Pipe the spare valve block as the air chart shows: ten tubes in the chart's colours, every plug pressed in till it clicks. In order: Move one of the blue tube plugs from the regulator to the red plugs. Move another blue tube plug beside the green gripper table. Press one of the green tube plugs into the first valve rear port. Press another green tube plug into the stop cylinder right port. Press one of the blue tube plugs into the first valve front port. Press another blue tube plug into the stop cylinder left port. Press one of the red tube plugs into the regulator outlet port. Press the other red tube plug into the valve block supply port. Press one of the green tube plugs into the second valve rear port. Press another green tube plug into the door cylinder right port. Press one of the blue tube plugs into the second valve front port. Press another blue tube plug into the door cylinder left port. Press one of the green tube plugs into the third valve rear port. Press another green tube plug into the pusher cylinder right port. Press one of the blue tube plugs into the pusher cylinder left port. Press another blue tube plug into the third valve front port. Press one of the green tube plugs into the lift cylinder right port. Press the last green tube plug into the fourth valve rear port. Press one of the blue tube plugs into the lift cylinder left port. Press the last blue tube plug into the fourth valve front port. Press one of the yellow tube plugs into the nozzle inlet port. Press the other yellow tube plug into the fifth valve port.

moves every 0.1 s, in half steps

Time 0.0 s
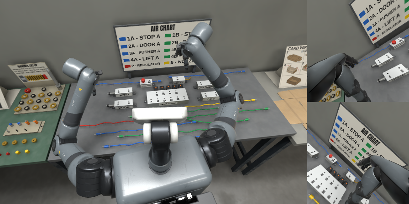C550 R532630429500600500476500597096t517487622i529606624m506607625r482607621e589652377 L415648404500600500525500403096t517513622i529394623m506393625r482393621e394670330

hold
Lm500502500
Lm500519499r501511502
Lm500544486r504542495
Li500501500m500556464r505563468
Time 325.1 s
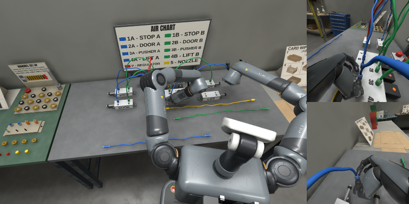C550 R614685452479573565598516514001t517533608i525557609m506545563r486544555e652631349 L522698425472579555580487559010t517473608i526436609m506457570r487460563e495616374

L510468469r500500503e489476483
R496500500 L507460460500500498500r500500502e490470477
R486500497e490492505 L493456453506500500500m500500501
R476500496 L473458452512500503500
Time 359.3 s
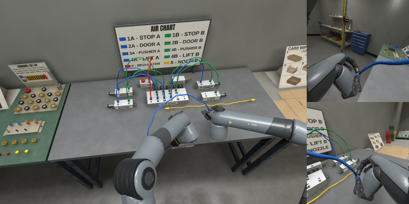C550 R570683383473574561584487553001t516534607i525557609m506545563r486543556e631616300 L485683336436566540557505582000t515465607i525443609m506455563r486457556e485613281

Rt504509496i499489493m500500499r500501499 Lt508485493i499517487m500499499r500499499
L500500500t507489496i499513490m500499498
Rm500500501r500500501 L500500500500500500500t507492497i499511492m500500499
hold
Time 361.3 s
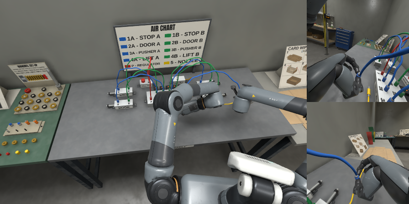C550 R625684414496574567597487519002t517533608i525557609m506546563r486544556e653617316 L529684399450565557579507561002t519467608i525443608m506454563r486457556e511615347

B529499471
R496494494 L496496494 B516499486
R492496495 L492496495
hold
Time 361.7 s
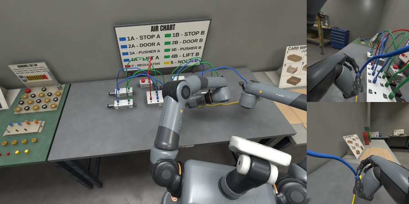C550 R635684418500574567598488514002t517533608i525557609m506546563r486544556e658617318 L538684408453565560582507557002t519467608i525443608m506454563r486457556e517615357

R496496496
hold
hold
hold
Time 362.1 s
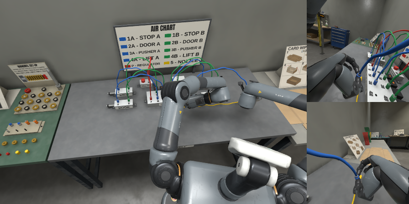C550 R634684417500574567598487514002t517533608i525557609m506546563r486544556e657617318 L538683408453565560582507557002t519467608i525443608m506454563r486457556e517615357

hold
hold
B500500500
hold
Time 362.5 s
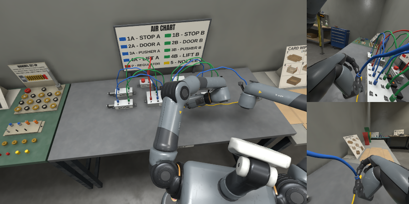C550 R634684417500574567598487514002t517533608i525557609m506546563r486544556e657617318 L538683407453565560582507557002t519467608i525443608m506454563r486457556e517615357

R500500500500498500500 L500500500500504500500
R500500500498496500500 L500500500498508500500
R500498500496490500500 L498498498494518500500t501490496i499510494
R500498500496484500500 L498498498492528499500
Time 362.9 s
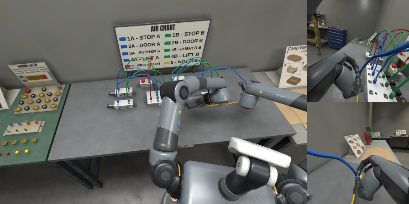C550 R634684417498575566598487518002t517533608i525557609m506546563r486544556e658617317 L538683408458566562586508551002t518467608i525443608m506454563r486457556e516613356

R502498500494478500500 L498500498488538499500t501489495i499510493
R502498500492472499500 L498498500486548499500
R502498500492470499500t503510496i499489492r500499500 L496498500486552497500t503487494i499513491
R500498500492468499500 L496498498484554497500t504485493i499515490
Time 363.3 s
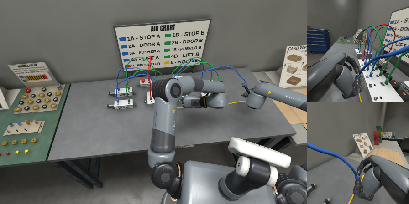C550 R634684417486579560592488537002t517533608i525557609m506546563r486543556e663618311 L538684408480572566598510519001t517467607i525443609m506454563r486457556e507607353

R500498502490468499500 L496498500484556499500t504482492i499517488
R502498502490468499500t504513494i499487490 L496498500484554499500t505480490i499518486
R502500502492468499500t504515493i499485489 L496498500484552499500t505478488i499520484
R502500502492470499500t504516492i499484488 L498500500486552499500e428490471
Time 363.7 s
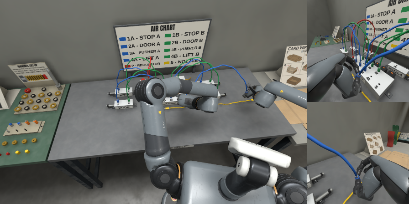C550 R633684418474583550581491558002t517533608i525557609m506546563r486543556e667620306 L538684408507580560597509477001t516466607i525443609m506454563r486457556e491603347

R502498500494478500500t504515493i499485489 L498500502490542499500
R502496500496486500500t504517492i499483487 L498498502492526499500i499521483
R502498502500498502500t504515493i499484489 L498498500498504500500
R500500500504508502500t503511496i499488492m500500499r500501499 L500500498506482500500t507484492i499517487r500500499
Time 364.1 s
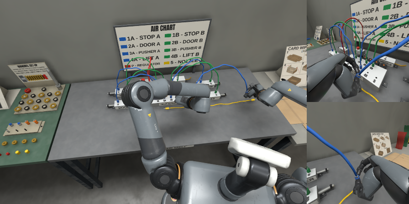C550 R633683418469584544574492567002t517533608i525557609m506546563r486543556e669621304 L538683408519583553590507457000t515465607i525443609m506454563r486457556e483602344

R498502498506520500500t503509496i499489492r500501500e487486511 L502502498510464501500t506488495i499514490m500500499
R498500498508528501500m500499500 L504502500514452501500t506492497i499511492
R498500500508530501500t503511495i499488491r500500501 L504502500516446503500t505490496i499512491
R498500500508532501500t503514494i499486490m500500501 L504502500516444503500t505487494i499514489m500500501
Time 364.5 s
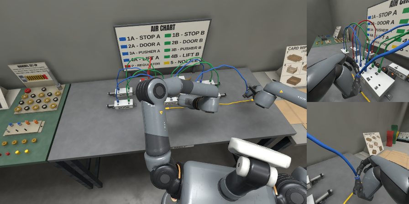C550 R633683417477581553585490552002t518533608i525557609m506545562r486544556e666619307 L538684408499577563599510489001t517466608i525443609m506454562r486457555e497604349

R498500500510532501500t503512495i499487491 L504500500516444501500t505484492i499516488r500500501
R496500500510532501500t503514494i499486490 L504500500516446501500t505482491i499518486
R496500502510530501500t504517492i499484488 L502502502516448503500t505480489i498520484
R496502506508528501500t504519491i499482487 L502504506514450503500t506478488i499521483e555534520
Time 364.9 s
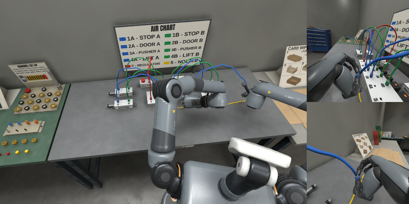C550 R634683418490577563595488530002t517533608i525557609m506545563r486543556e661618313 L538684408471570565594511531001t516466607i525443609m506454563r486457556e510610355

R497506516506524500500t504517492i499484488 L499508518512456501500
R496508528504520502500t503512495i499487491m500500499r500500499 L496512532510466497500
R496506532501514508500t503509496i499489492 L491520543509478493500
R494504530499508514500t503510496 L486524553505488486500
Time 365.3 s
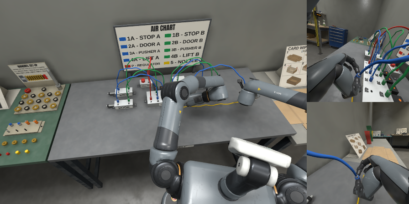C550 R633685423497575566598490515002t517533608i525557609m506545562r486543556e656618321 L536686414455566560583506556001t516466607i525443609m506454563r486457556e517618359

R497504520497504520500t504513495i499487491m500500501 L484528553503496480500
R499502510496500524500t504515493i499485489r500500501 L484528549504500474500
R500498504496500524500t504516492i499484488 L485526539502500474500
R502498500498500522500t503512495i499487491m500500499r500500499 L488520529502500478500
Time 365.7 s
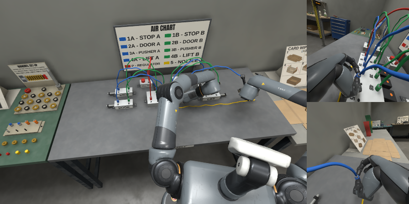C550 R632685426486575565599507513002t517533608i525557609m506545563r486543556e658621321 L533693425465572560581491558000t515466607i525443609m506454563r486457556e512622362

R500500500499500516500t503510496i499489492m500500499r500500499 L491512519501502484500t507481490i499519484
R500500498499500510500 L495506510501502490500t507486493i499516488m500500499r500500499
Rm500500501r500500501 L498504504500500494500t506490496i499512491
R500500500500498502500 L500502502500500496500t506492497i499511492
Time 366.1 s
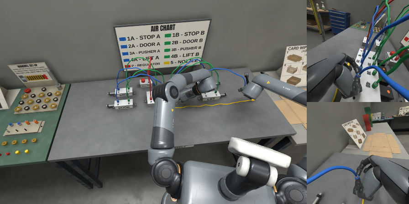C550 R632685426480574564598515513002t517533608i525557609m506545563r486543555e660622320 L532695427471574561580484558001t516466607i525443609m506454562r486457556e508623363

R500500500 L500500502
R500500500500500502500 Lt504491496m500500501
hold
hold
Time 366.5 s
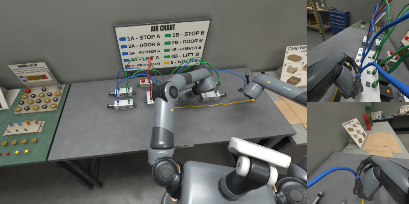C550 R632685426479574564598516513002t517533608i525557609m506545563r486543556e660622320 L532695428472574561580483558002t518467608i525443609m506454562r486457555e508623363

hold
L498504504507500511500
L498508506515502521500
L502508504511502517500
